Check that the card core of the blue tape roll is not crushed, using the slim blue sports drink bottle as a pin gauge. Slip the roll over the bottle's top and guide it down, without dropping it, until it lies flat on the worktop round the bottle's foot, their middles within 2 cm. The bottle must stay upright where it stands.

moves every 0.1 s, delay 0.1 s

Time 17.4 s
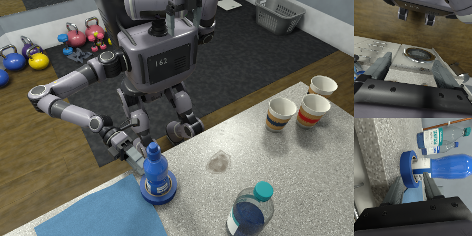C548 R471660348572523435517403485046e367653419 L503603453500600500584500555094e530583510

R479480519
R477476521
R478477521
R482480517
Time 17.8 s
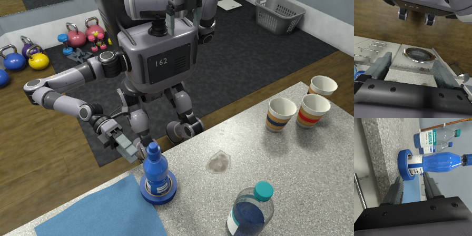C548 R463653355572523435517403485046e361652426 L503603453500600500584500555094e530583510

R488487511
R494493506
R497497502
hold
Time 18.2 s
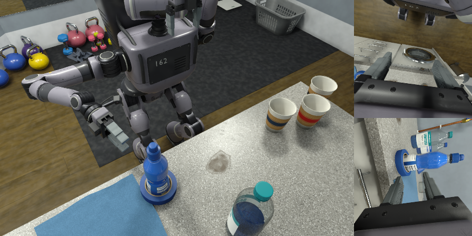C548 R458647361572523435517403485046e357651432 L503603453500600500584500555094e530583510

R500500500
hold
hold
hold
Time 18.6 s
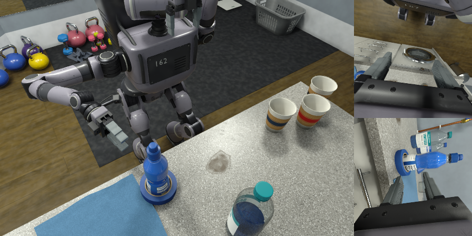C548 R457647361572523435517403485046e357651432 L503603453500600500584500555094e530583510

hold
hold
hold
hold
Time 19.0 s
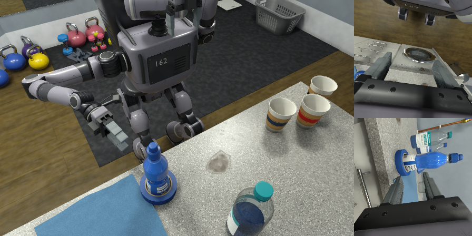C548 R457647361572523435517403485046e357651432 L503603453500600500584500555094e530583510

done
